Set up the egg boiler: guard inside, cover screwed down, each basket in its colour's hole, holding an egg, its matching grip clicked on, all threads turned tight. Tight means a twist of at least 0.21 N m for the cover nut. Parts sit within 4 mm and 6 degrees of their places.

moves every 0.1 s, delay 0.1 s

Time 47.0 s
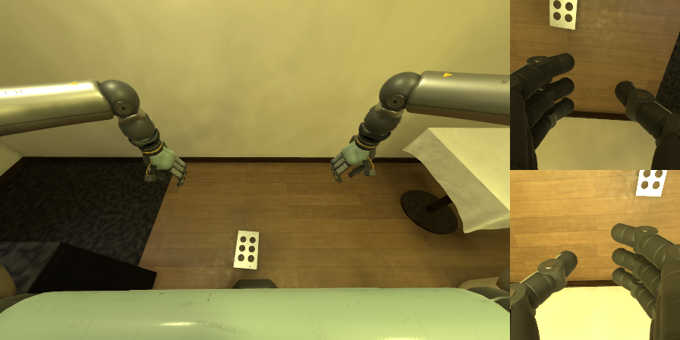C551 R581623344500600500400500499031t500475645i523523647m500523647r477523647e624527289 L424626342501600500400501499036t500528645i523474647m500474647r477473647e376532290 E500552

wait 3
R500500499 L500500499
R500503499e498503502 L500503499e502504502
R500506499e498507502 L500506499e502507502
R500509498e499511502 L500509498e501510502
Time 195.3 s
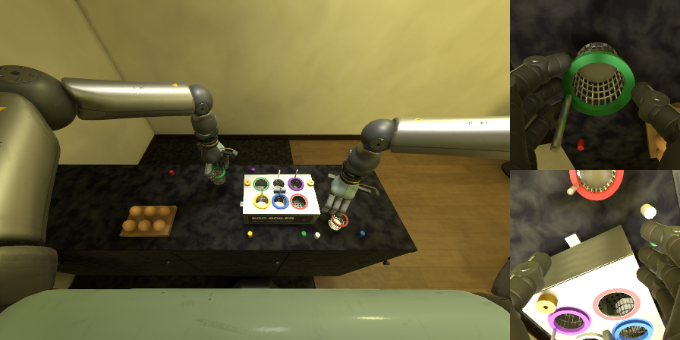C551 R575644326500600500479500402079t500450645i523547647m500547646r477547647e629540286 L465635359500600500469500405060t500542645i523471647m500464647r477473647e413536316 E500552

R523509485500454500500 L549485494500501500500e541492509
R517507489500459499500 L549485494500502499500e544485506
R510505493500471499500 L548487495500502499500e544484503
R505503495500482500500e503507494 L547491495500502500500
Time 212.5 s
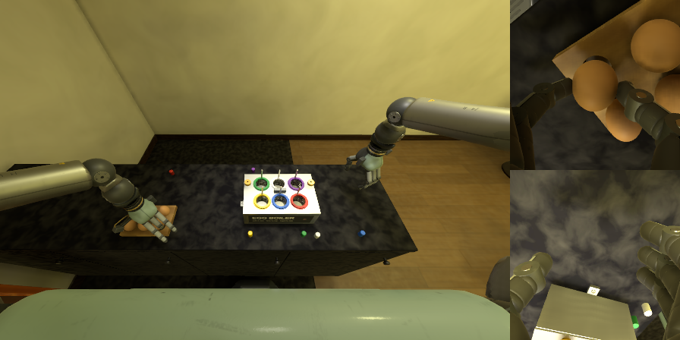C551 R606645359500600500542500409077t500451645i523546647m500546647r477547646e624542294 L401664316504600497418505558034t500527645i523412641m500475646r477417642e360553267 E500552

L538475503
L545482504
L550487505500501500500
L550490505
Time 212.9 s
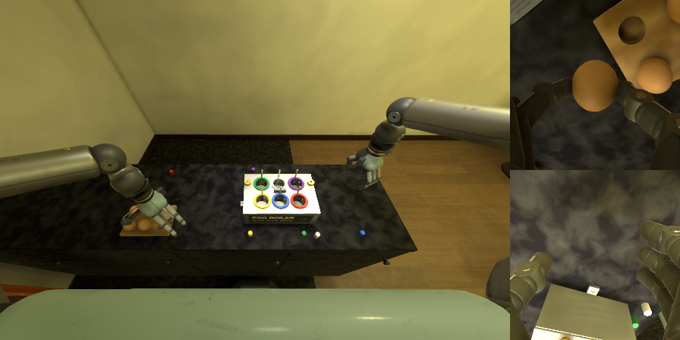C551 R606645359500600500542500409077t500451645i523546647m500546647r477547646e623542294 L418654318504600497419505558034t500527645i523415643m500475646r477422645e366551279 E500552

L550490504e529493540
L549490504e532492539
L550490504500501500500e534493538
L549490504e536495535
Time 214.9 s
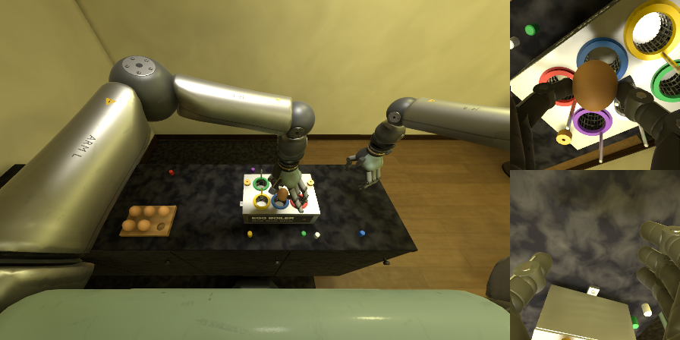C551 R605645358500600500542500409077t500451645i523546647m500546647r477547646e623542293 L530631331504600496421505561034t500527645i523415643m500475646r477423645e461536318 E500552

L532500502
L519505501
L507504500
L500502500
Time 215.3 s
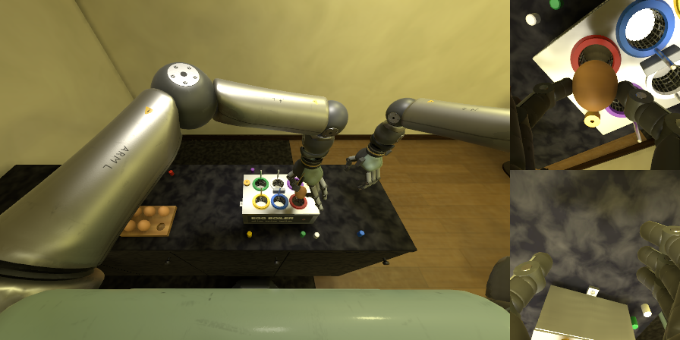C551 R605646358500600500542500409077t500451645i523546647m500546647r477547646e622542294 L542632333504600497421505561034t500527645i523415643m500475646r477423645e471537315 E500552

hold
hold
hold
L500500498
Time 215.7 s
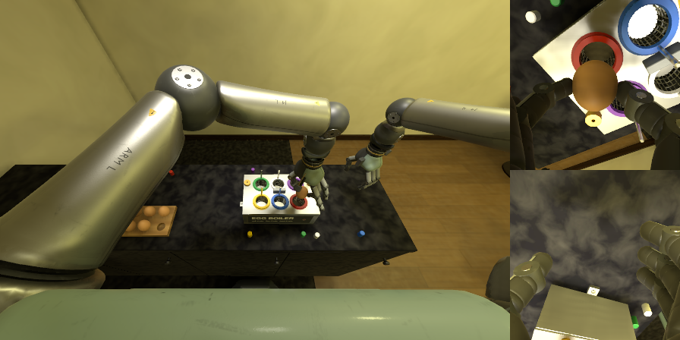C551 R605645358500600500542500409077t500451645i523546647m500546647r477547646e623542294 L542632333504600497421505561034t500527645i523415643m500475646r477423645e471537315 E500552

L500505500
L499515502
L499525503
L499531501
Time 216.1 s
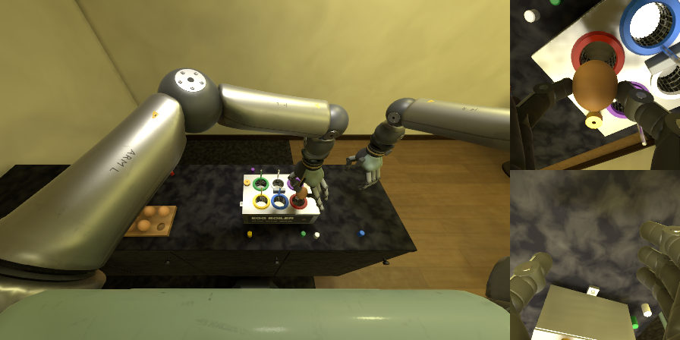C551 R605645358500600500542500409077t500451645i523546647m500546647r477547646e623542294 L542636334504600497421505561034t500527645i523415643m500475646r477423645e473541315 E500552

L499530499
L499522499
L498514499
hold
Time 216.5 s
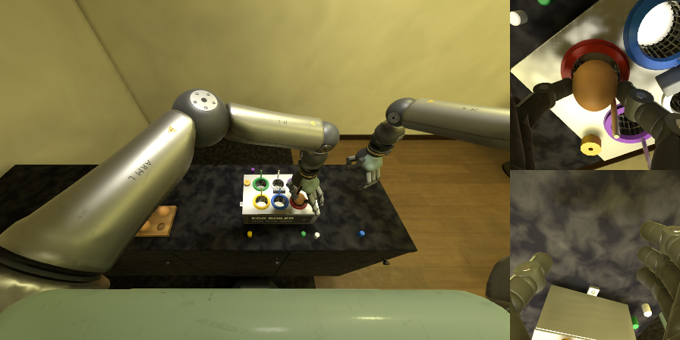C551 R605645358500600500542500409077t500451645i523546647m500546647r477547646e622542293 L542648334504600497421505561034t500527645i523415643m500475646r477423645e474548315 E500552

hold
hold
Lt500495499i500498499m500507499
Lt500499500i500499500m500501500
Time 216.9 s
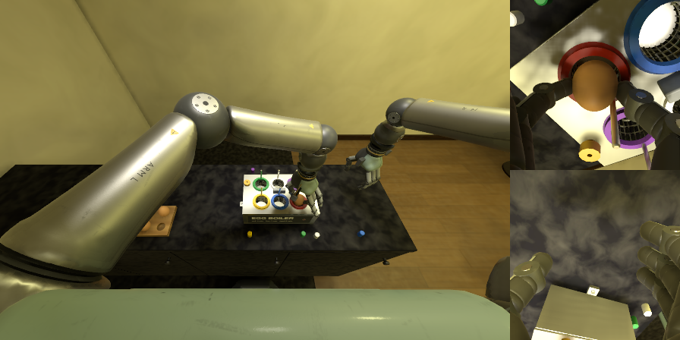C551 R605645358500600500542500409077t500451645i523546647m500546647r477547646e623542294 L542648334504600497421505561035t500527645i523416643m500475647r477423645e474548315 E500552

Lt500501500m500499500
hold
Lt500501500i500501500m500500499
Lt500503500i500496498m500498500r500494497
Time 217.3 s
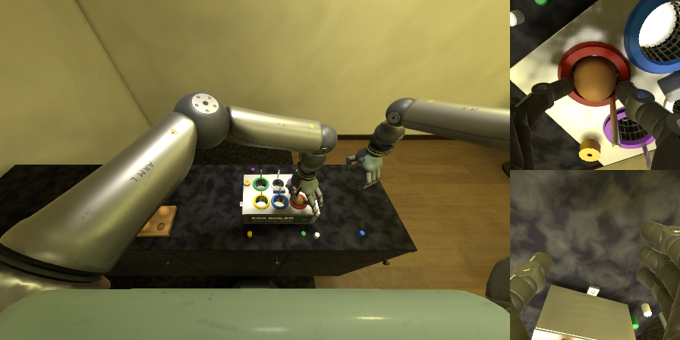C551 R605645358500600500542500409077t500451645i523546647m500546647r477547646e623542294 L542648334504600497421505561037t500528645i523416643m500473647r477423645e474548315 E500552

Lt500505500i500489493m500495500r500487494
L499501499i500488492r500482490
Li500491493r500486491
Lt500502500i500493494r500488491
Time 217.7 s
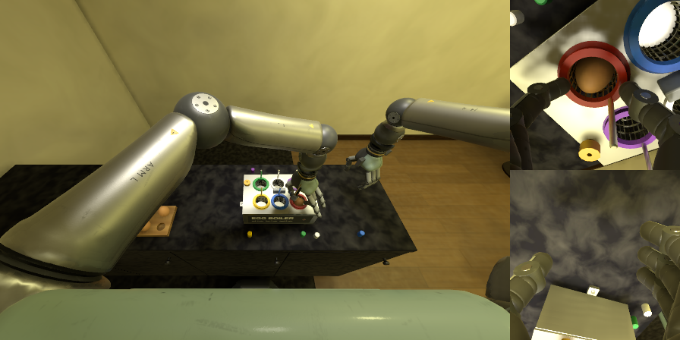C551 R605645358500600500542500409077t500451645i523546647m500546647r477547646e623542294 L542648334504600497421505561045t500532645i523404635m500469647r477406636e474548315 E500552

hold
Li500496497r500495496
Lr500497498
Li500496497
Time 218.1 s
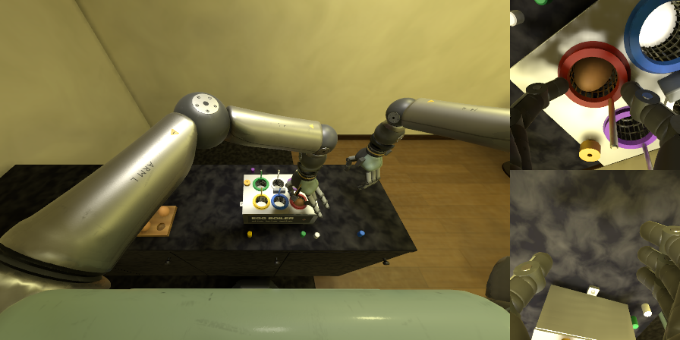C551 R605645358500600500542500409077t500451645i523546647m500546647r477547646e623542294 L542648334504600497421505561046t500533645i523403635m500469647r477399630e474548315 E500552

Li500496496
Li500496496
Lr500499499
L497500499r500498498
hold
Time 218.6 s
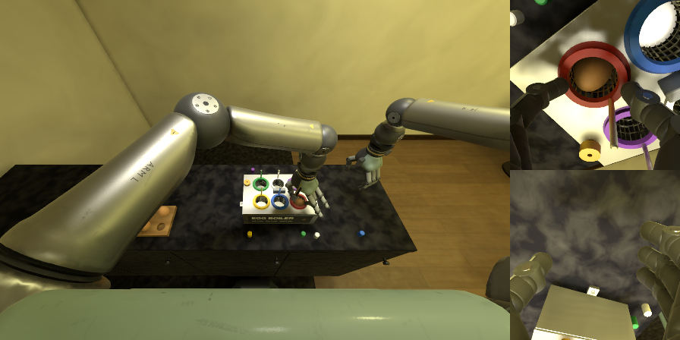C551 R605645358500600500542500409077t500451645i523546647m500546647r477547646e623542294 L542648334504600497421505561047t500533645i523402633m500469647r477399631e474548315 E500552

hold
hold
L499490498t500503500m500497500
L498478498
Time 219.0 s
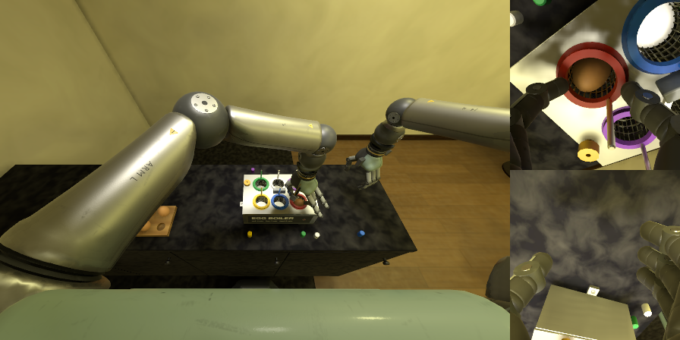C551 R605645358500600500542500409077t500451645i523546647m500546647r477547646e623542294 L542648334504600497421505561047t500533645i523402633m500469647r477399631e473547315 E500552

L495466499
L489460499e490470500
L473464498e476470504
L458474497500501500500e461478508
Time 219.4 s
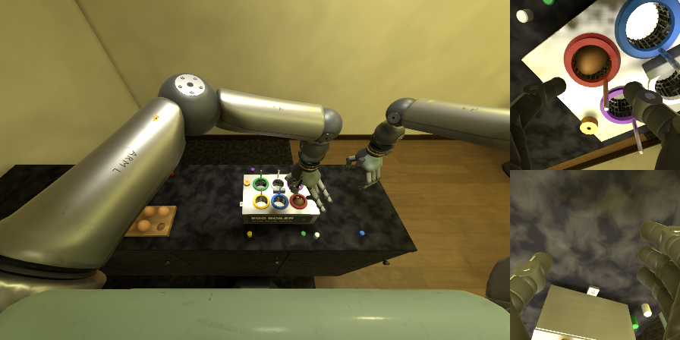C551 R605645358500600500542500409077t500451645i523546647m500546647r477547646e622542294 L540634334504600497421505561051t500535645i523402633m500466647r477399631e470539316 E500552

L449490498e453492510
L445502498e451497508
L446510498
L446512498
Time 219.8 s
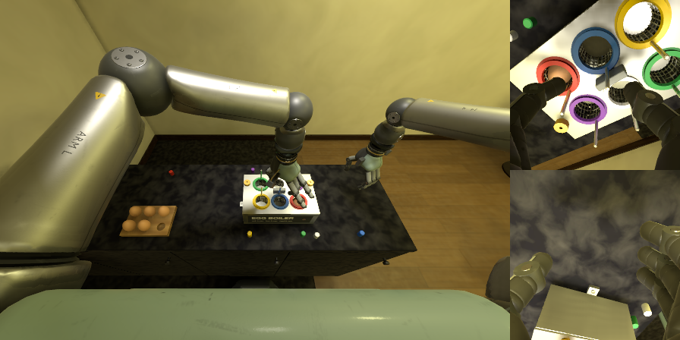C551 R605645358500600500542500409077t500451645i523546647m500546647r477547646e623542294 L517629334504600497421505562052t500535645i523402633m500466647r477399631e443533320 E500552

L447511497499501500500
L445512497
L445512497
L446512497e456500490
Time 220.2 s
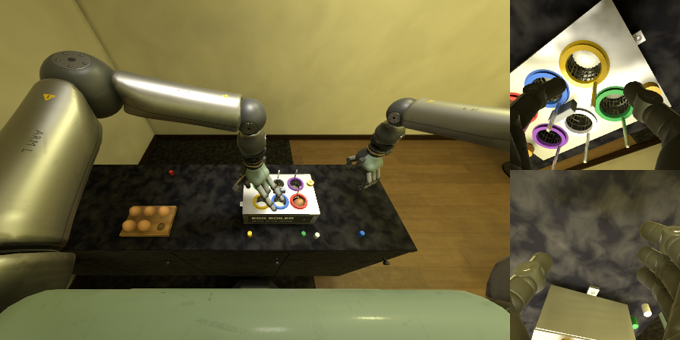C551 R606645358500600500542500409077t500451645i523546647m500546647r477547646e623542293 L493634333504600497422506562052t500535645i523402633m500466647r477399631e421536318 E500552

L446512497500501500500
L446511498
L446511498
L446512498
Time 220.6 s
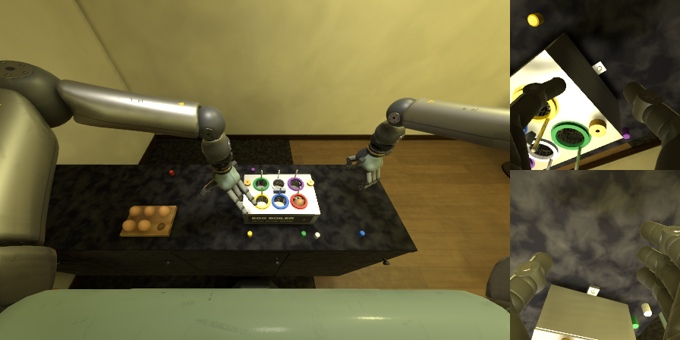C551 R606645358500600500542500409077t500451645i523546647m500546647r477547646e623543293 L470639332505600497423506563052t500535645i523402633m500466647r477399631e401537311 E500552

L447512497e463502478
L447512498500501500500
L447511498
L446511498
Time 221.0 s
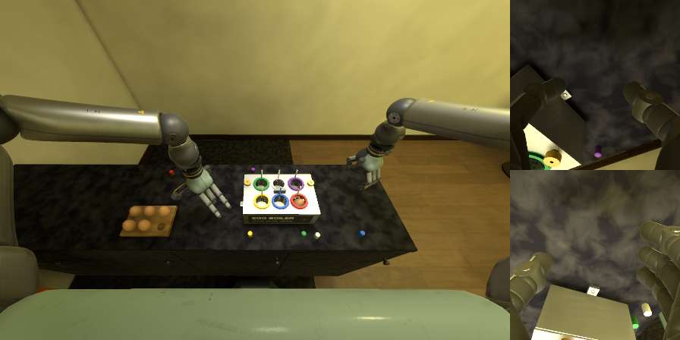C551 R606645358500600500542500409077t500451645i523546647m500546647r477547646e623542293 L446644331505600497423506564052t500535645i523402633m500466647r477399631e383539300 E500552

L446512498
L446512498500501500500e475503473
L447512498e477507473
L448511499e476513471
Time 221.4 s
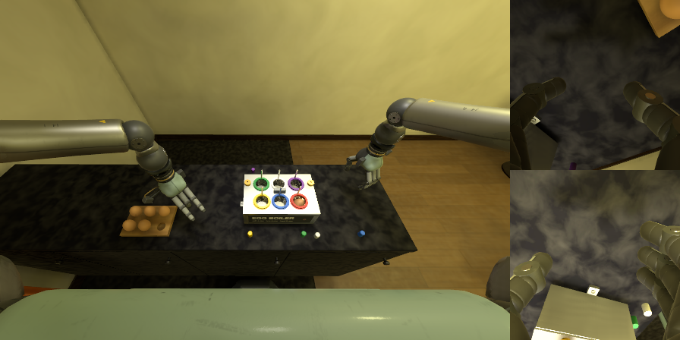C551 R606645358500600500542500409077t500451645i523546647m500546647r477547646e624543294 L423648331505600496424506564052t500535645i523402633m500466647r477399631e371543286 E500552

L447512498
L446512498
L450511498500501500500
L453510498e489510481
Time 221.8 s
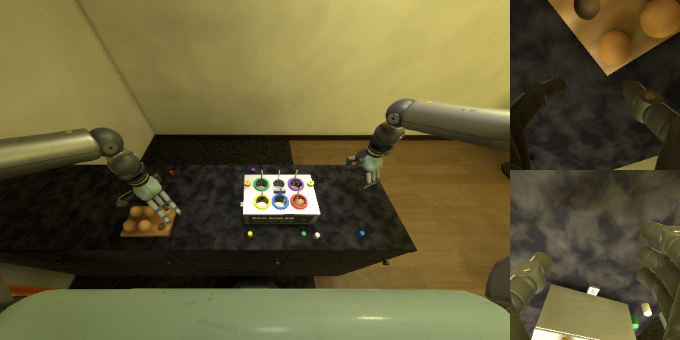C551 R606646359500600500542500409077t500451645i523546647m500546647r477547646e624543294 L399654330505600496424506565052t500535645i523402633m500466647r477399631e363548275 E500552

L464508499
L474506498
L483504500
L489503499
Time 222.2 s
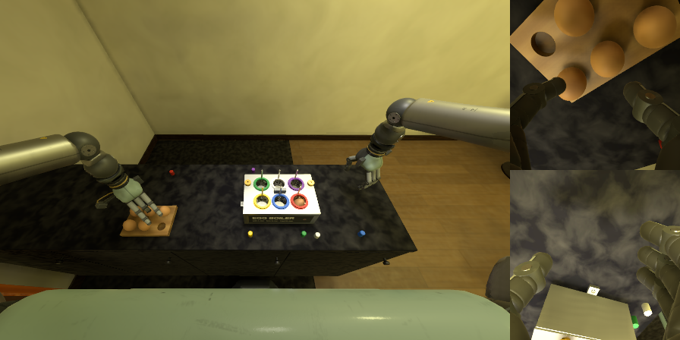C551 R606645359500600500542500409077t500451645i523546647m500546647r477547646e624543294 L384657329505600496424507565052t500535645i523402633m500466647r477399631e361550270 E500552

L495502499
L498501499
hold
hold
